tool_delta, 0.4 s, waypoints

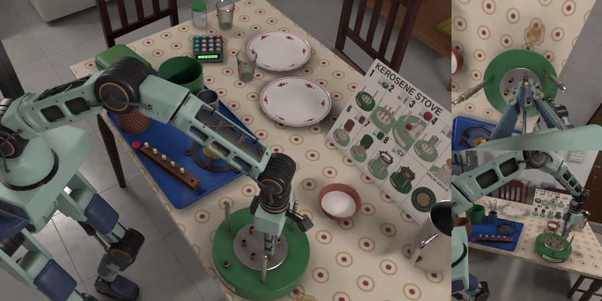R 91 1054 594, 1 100 0, -38 0 -93, 11. Base. Camera 1958, -1 76 65, 100 2 0

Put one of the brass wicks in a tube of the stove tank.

R502497510500500500495 B500500500
